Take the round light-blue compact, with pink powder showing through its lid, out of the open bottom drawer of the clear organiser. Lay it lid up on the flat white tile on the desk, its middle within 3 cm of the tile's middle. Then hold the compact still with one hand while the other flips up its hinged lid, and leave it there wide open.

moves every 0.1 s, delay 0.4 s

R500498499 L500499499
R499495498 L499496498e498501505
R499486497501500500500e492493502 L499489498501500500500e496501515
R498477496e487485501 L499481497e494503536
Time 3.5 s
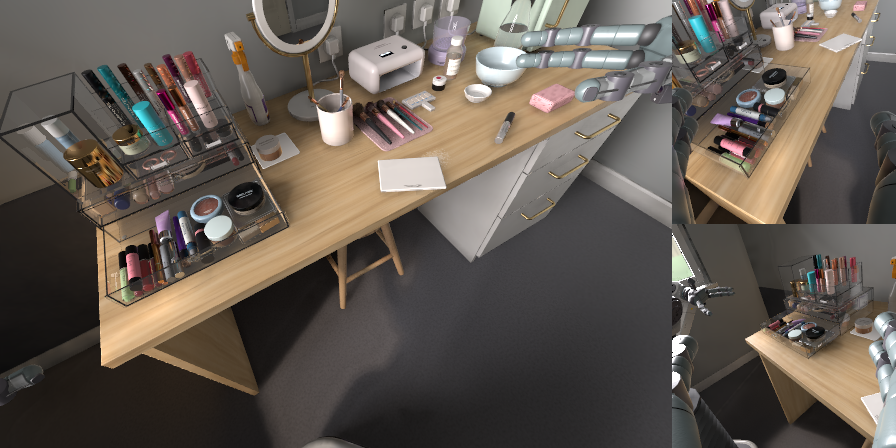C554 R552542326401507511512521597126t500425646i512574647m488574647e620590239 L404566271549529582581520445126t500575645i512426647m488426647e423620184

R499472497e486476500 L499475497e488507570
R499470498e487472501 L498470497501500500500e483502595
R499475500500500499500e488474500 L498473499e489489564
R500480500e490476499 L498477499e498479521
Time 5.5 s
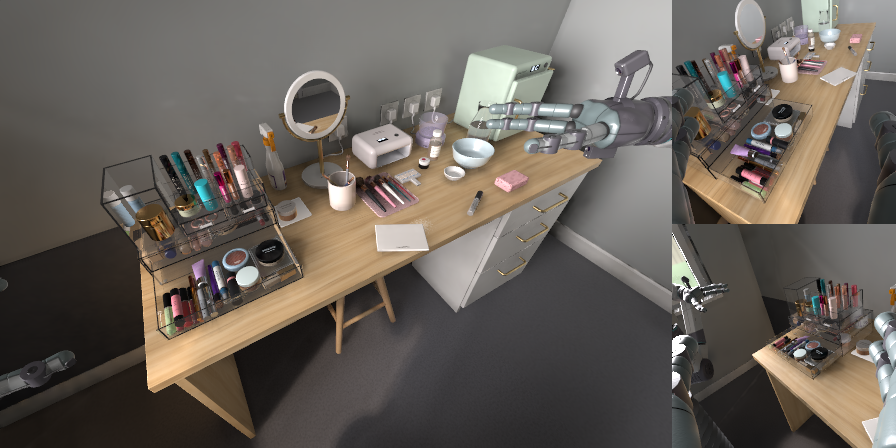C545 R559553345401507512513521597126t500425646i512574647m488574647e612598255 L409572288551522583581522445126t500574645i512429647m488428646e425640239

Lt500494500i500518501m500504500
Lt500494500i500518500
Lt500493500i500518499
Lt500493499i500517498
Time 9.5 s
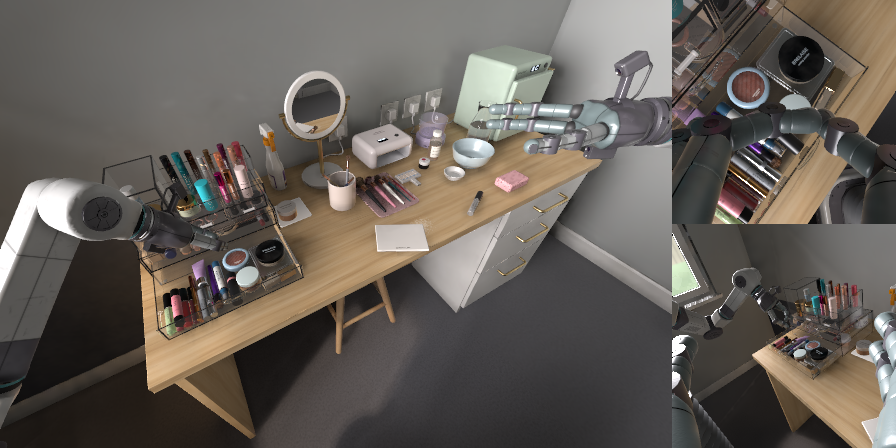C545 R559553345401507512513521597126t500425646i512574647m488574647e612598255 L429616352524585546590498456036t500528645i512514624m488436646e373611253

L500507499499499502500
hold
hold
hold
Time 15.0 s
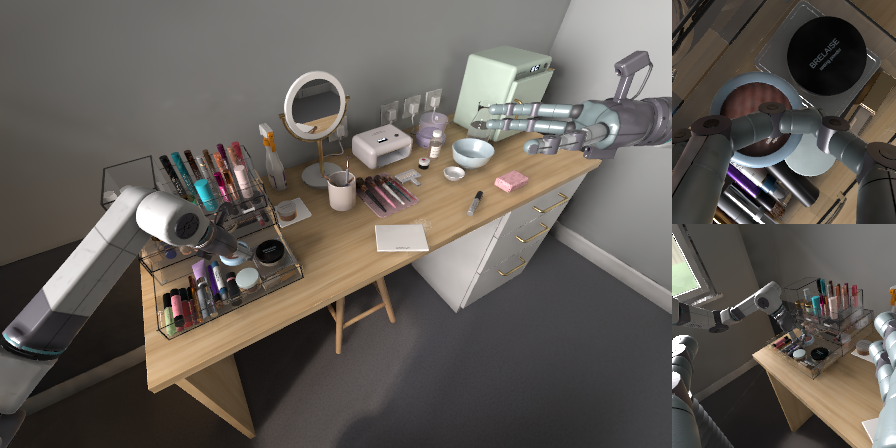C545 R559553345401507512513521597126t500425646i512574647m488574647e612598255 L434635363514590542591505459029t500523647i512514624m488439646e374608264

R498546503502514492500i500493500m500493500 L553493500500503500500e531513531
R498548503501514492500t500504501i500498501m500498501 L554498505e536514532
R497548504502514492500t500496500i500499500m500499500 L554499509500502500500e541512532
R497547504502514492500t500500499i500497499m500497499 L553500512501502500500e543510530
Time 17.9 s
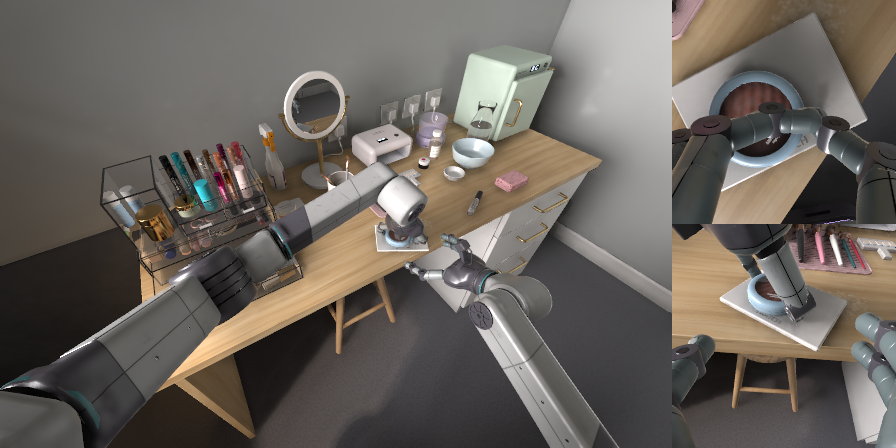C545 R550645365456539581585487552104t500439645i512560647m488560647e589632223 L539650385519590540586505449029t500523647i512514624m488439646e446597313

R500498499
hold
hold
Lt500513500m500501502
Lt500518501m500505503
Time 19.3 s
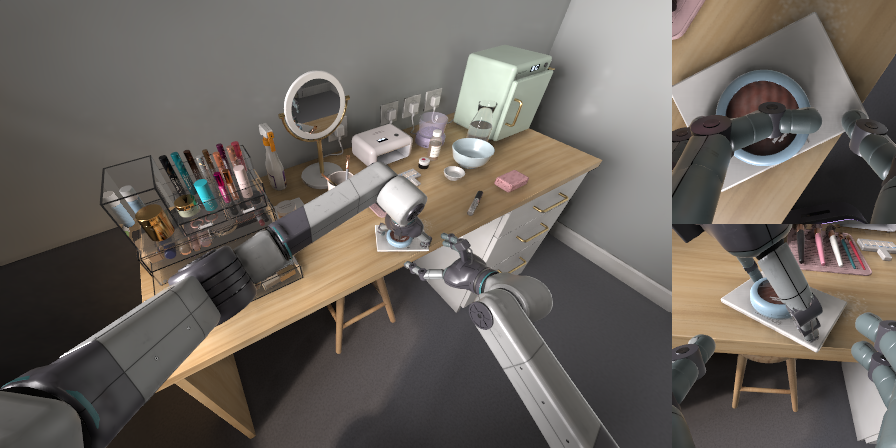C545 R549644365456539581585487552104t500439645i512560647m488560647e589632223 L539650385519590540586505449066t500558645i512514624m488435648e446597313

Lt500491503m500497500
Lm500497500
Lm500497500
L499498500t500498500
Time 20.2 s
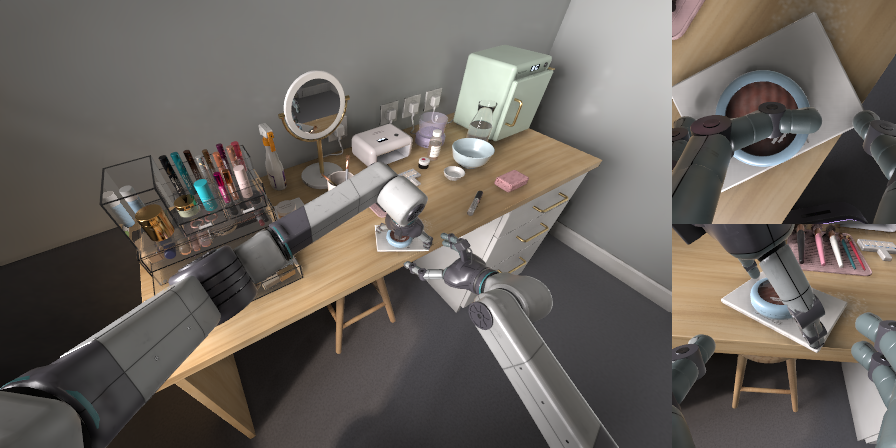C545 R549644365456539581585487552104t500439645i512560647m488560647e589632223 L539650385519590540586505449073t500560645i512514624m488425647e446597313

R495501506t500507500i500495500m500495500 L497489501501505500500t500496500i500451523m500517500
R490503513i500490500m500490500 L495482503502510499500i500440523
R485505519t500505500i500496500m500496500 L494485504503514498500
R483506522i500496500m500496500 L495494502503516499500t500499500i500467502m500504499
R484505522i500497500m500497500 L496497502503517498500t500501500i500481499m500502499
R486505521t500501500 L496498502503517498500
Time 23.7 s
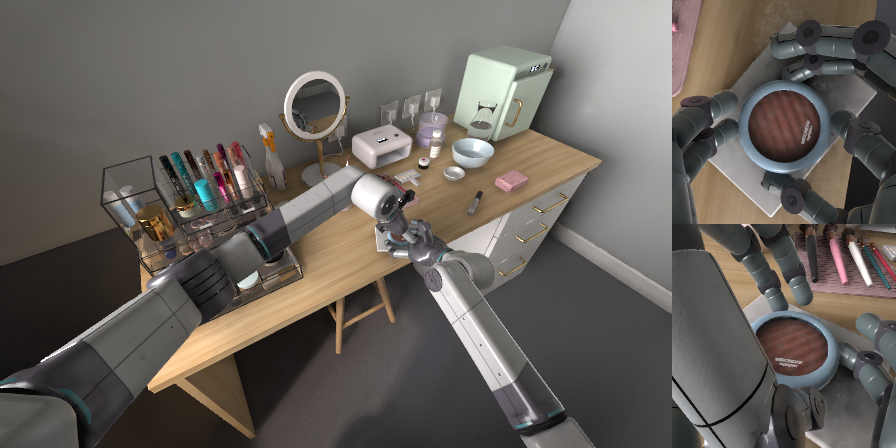C545 R536651386456538581585488552073t500462646i512560647m488545647e576628244 L537650388537586536559508420069t500544646i512459647m488458646e437598313

L500499499t500478496i500515497m500524496
Lt500480497i500512498m500523497
L500499500498500499500t500483498i500510499m500519498
L500498500496500498500t500485498i500509499m500518498
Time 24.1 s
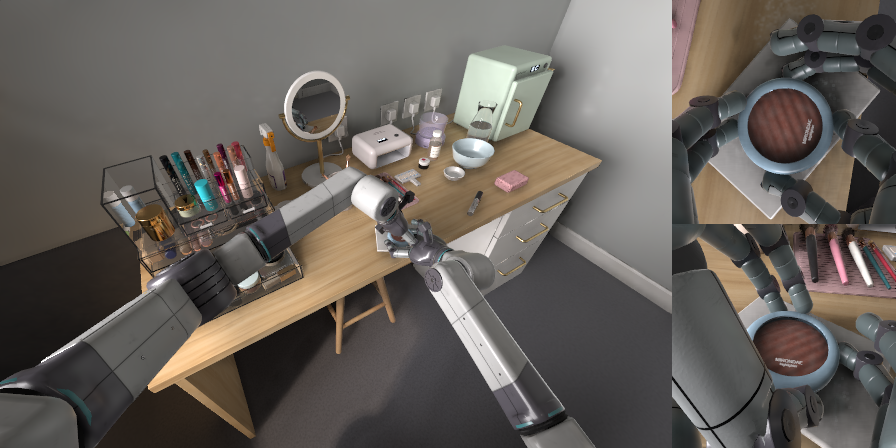C545 R536651386456538581585488552073t500462646i512560647m488545647e576628244 L537650388537586536559508420061t500542645i512468646m488460646e437598313

L500497500494500497500t500486498i500507499m500517498
L499497501493500497500t500488499m500516498
L499496501493500497500i500506499
L499497501493500497500t500488499
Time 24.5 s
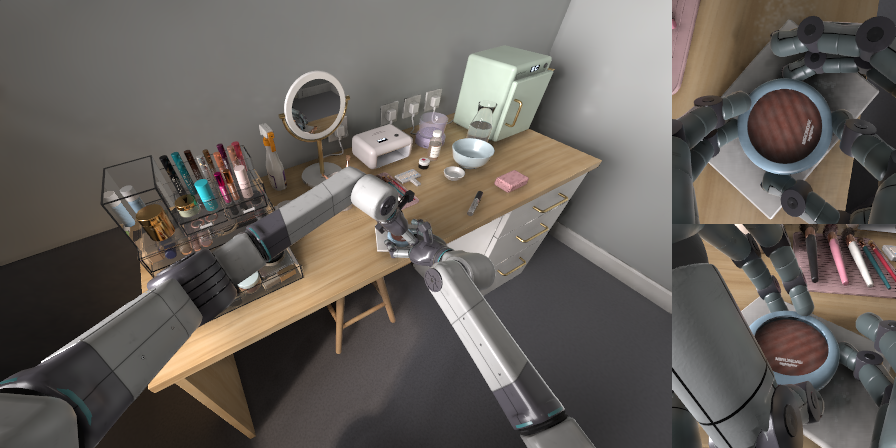C545 R536651387456538581585488552073t500462646i512560647m488545647e576628244 L537650388538586534559505420061t500542645i512468646m488460647e438598313

L500498500495500498500t500488499i500505500
Lm500516498
hold
hold
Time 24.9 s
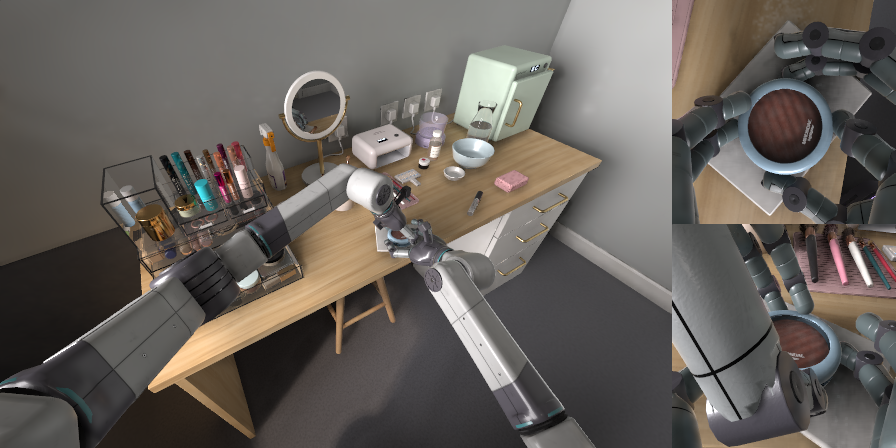C545 R536651387456538581585488552073t500462646i512560647m488545647e576628244 L537649389542587525559495420061t500543645i512468646m488460647e439597314

L497499501t500494500i500503500m500508500
L494497503502499500500t500499500i500500499m500500501
L493493502506497500500t500501500i500499500m500499500
L492487500509495500500i500497500m500497500
L492484501508495500500t500500499i500496500m500497499
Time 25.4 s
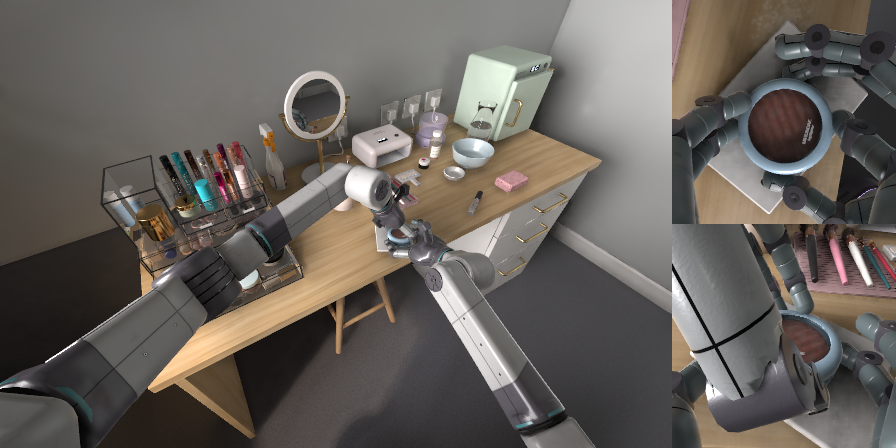C545 R536651386456538581585488552073t500462646i512560647m488545647e576628244 L537649389542587524559493420062t500543645i512469646m488460647e440597314

L492484502506497501500t500500499i500496500m500496500
L492484504506496502500t500504500i500488500m500493499
L491484505506494502500i500487501m500495500
L489484508506493502500t500502501e496497502
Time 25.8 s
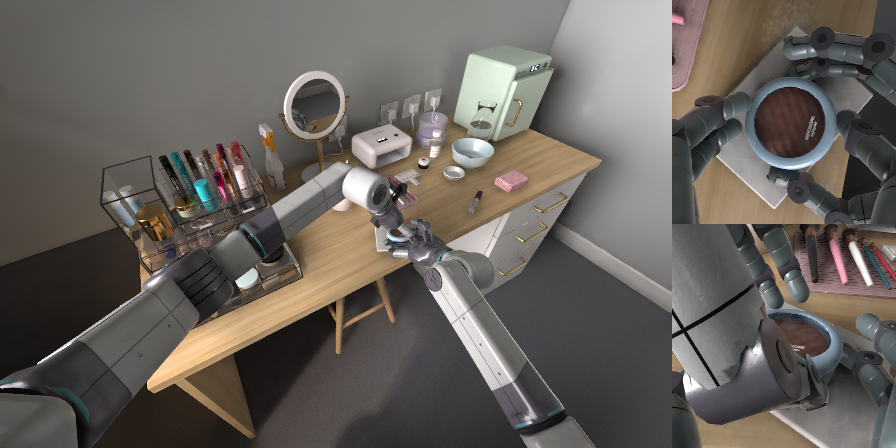C545 R536651387456538581585488552074t500462646i512560647m488545647e575628244 L534645389541585534563500423067t500548645i512468646m488459647e433598314

L487484511507493503500i500495500e497497502
L486487517507492503500t500498501
L486492521506491504500t500496501
L488496522505492503500t500498500
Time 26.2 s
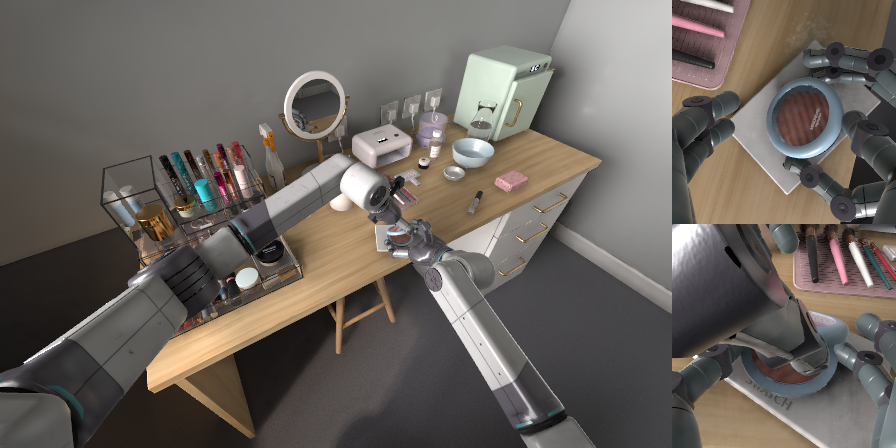C545 R536651387455538581585488552074t500462646i512560647m488545647e576628244 L531639391537582543569508428082t500554645i512456647m488453647e430596314

L488499522505493503500
L489504519504494502500
L492505515503495500500
L496503507
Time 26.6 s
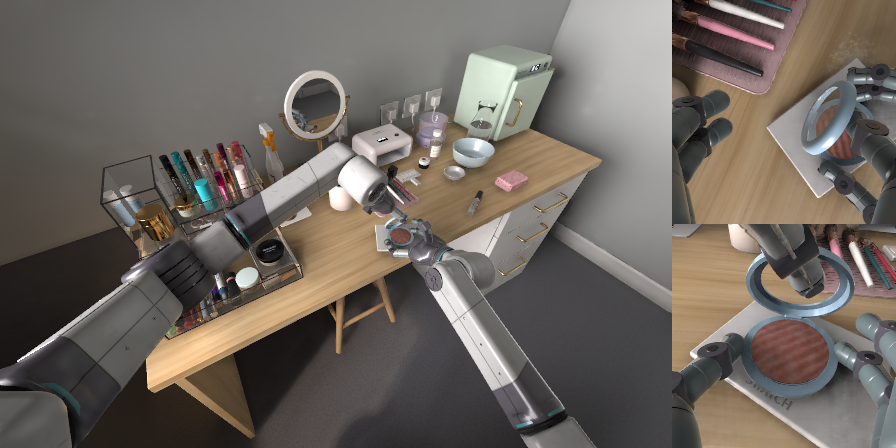C545 R536651386456538581585488552073t500462646i512560647m488545647e576628243 L525634400527579555576518438083t500552646i512453647m488453647e430593316

L498500502
hold
hold
hold
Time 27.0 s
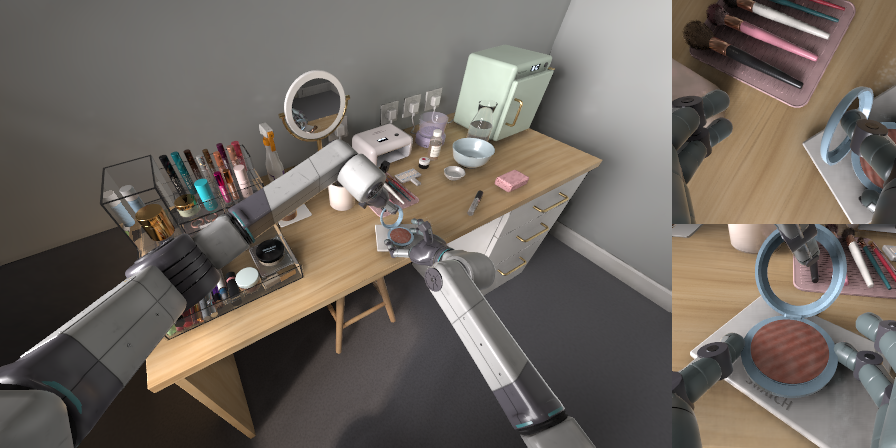C545 R536651386456538581585488552074t500462646i512560647m488545647e576628243 L520637407521577561581521445082t500552646i512453647m488453647e432592316

Lt500498500
L501499499t500497500
hold
hold
hold
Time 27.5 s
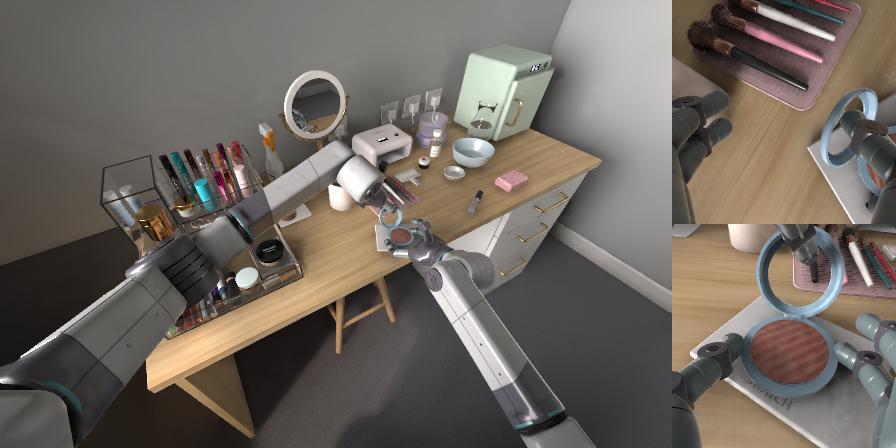C545 R536651386456538581585488552074t500462646i512560647m488545647e576628243 L520637408521577561581521445082t500552646i512453647m488453647e431592316

hold
R500502499t500504500m500492500 L503497494
R500500499500500500500t500499500m500499500 L505495489
Ri500501500m500501500 L504493485
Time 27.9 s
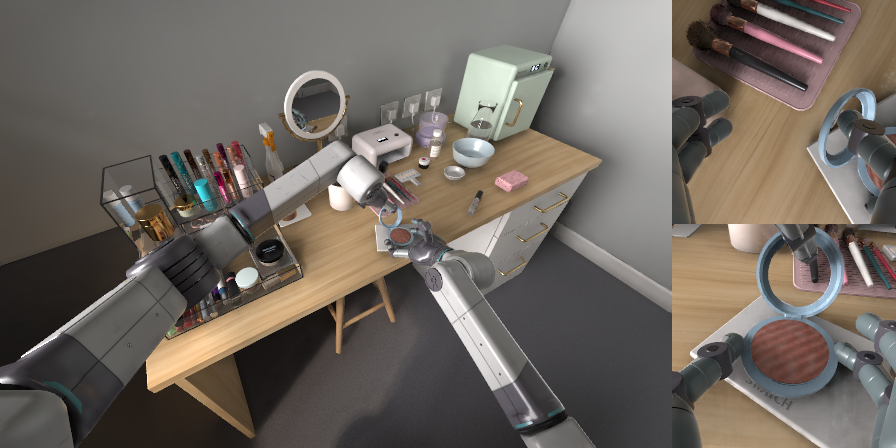C545 R536651386456538581585488552074t500462646i512560647m488545647e576628243 L520637408521577561581522445079t500549646i512453647m488453647e432592316

R499499499t500498500i500502500m500501500 L502489483
Rt500498500i500503500m500502500 L500480480
R500498498t500496500i500504500m500502500 L498472476
R504495493t500485500i500509500m500509500 L493469472501500500500
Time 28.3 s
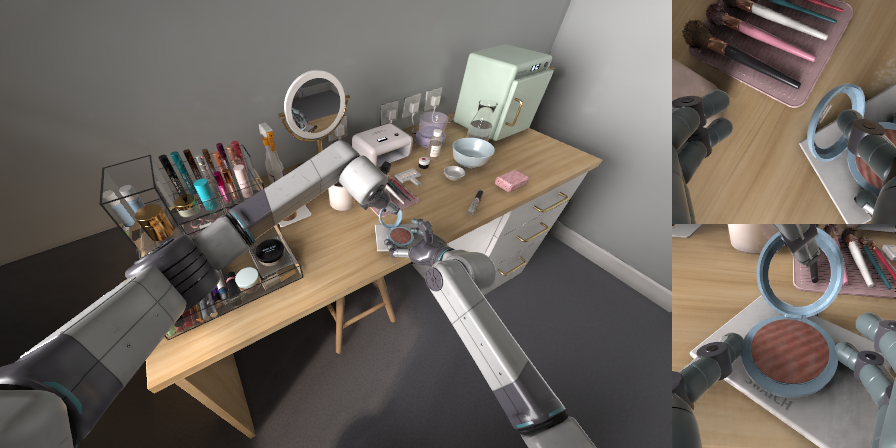C545 R536651386455538581585489552075t500461646i512560647m488547647e576628243 L522635404521577561581522445079t500549646i512453647m488453647e430593316

R508491486t500473499i500509500m500512500 L489468468503500499500
R513487478t500481499i500507499 L485470464505500498500e474501494
R518484472t500492499 L483472462506500498500e471502491
R523481466i500499500m500501499 L482475464507500498500e472501491
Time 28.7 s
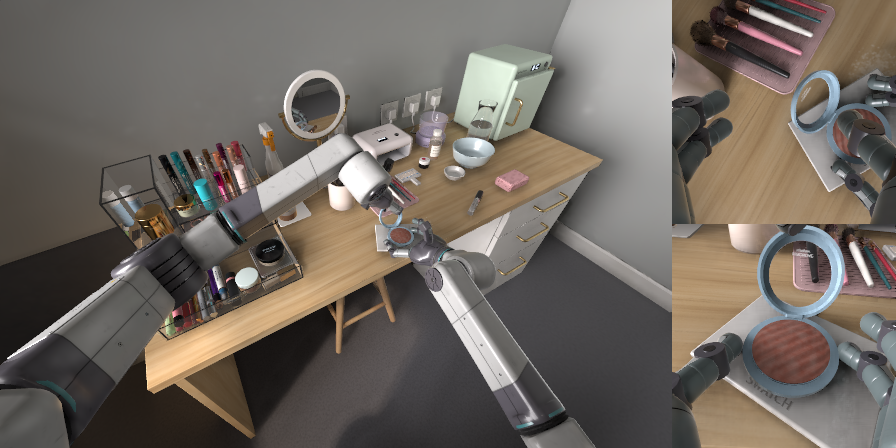C545 R536650385455538581585488552086t500456646i512566647m488551647e576629242 L521625394521576561581522445079t500549646i512453647m488453647e424591315

R525479462t500501500i500497500 L485479471506499498500
R524481463i500496500 L492490483503499498500
R520484469i500496500 L498496495
R512490482i500497500
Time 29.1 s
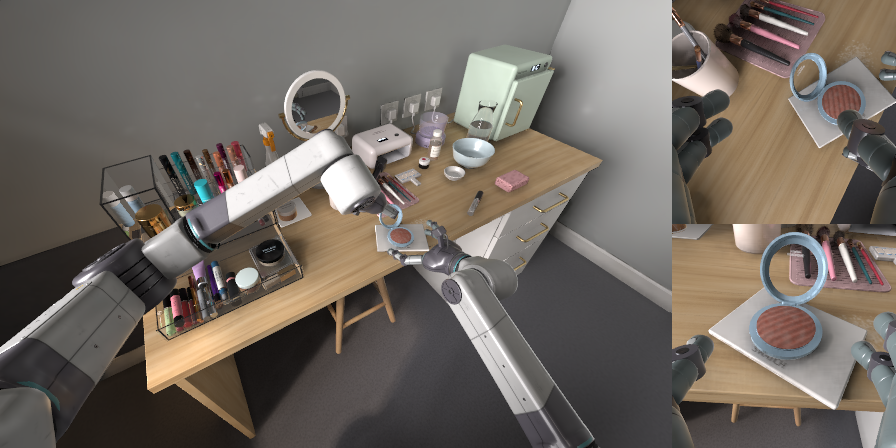C545 R544644374456538581585488552111t500438645i512573646m488560647e583632231 L514613379524569568581524447079t500549646i512453647m488453647e411591312

Ri500496500
Ri500496500
Ri500496500
Ri500496500
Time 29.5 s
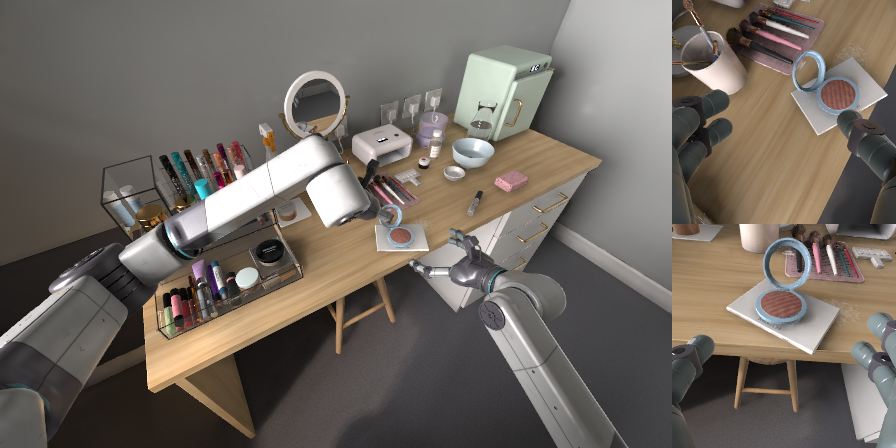C545 R552638362456538581585488552108t500439645i512567647m488560646e591632220 L511610375524567570582524448079t500549646i512453647m488453647e407591311

hold
R501499499
hold
R501499499
hold
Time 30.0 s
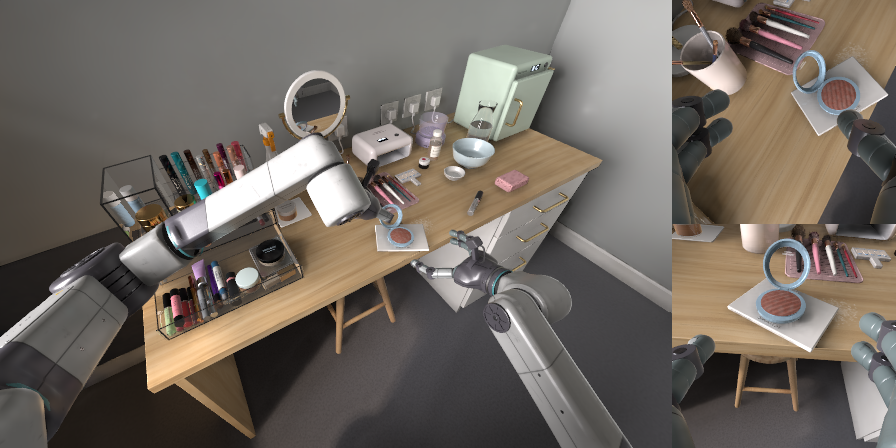C545 R552638361456538581585488552104t500439645i512561647m488560646e591632220 L511611375524567570582524448079t500549646i512453647m488453647e408591311

hold
hold
hold
R500499499
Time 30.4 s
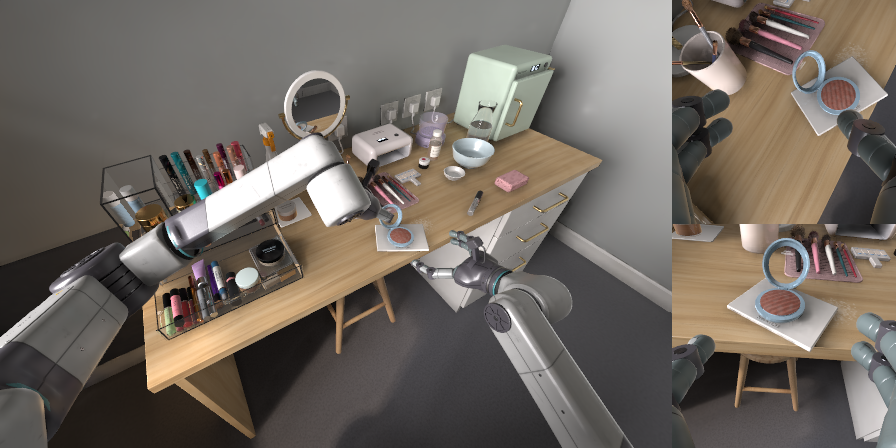C545 R552638361456538581585488552104t500439645i512561647m488560646e591632220 L511611375524567570582524448079t500549646i512453647m488453647e408591311

hold
hold
hold
hold
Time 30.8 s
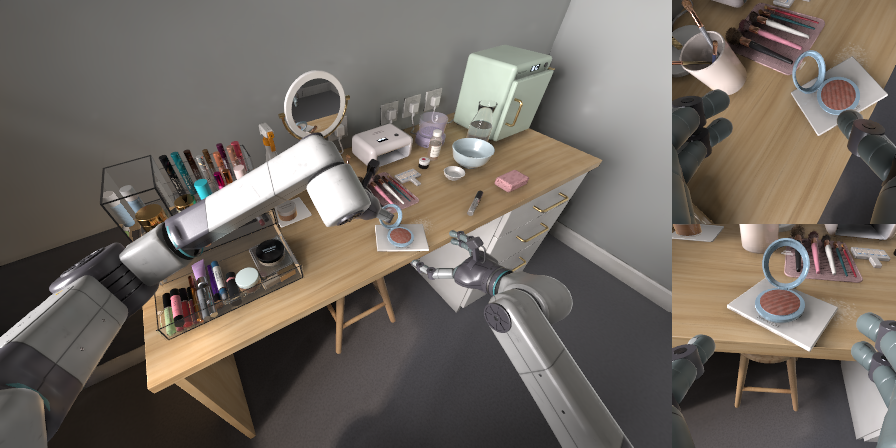C545 R552638361456538581585488552104t500439645i512561647m488560646e591632220 L511611375524567570582524448079t500549646i512453647m488453647e408591311

hold
hold
hold
hold
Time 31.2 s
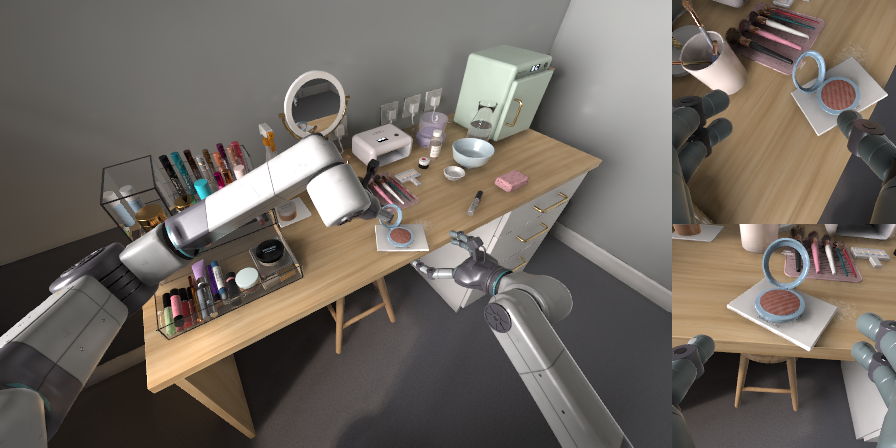C545 R552638361456538581585488552104t500439645i512561647m488560646e592632220 L511611375524567570582524448079t500549646i512453647m488453647e408591311

done
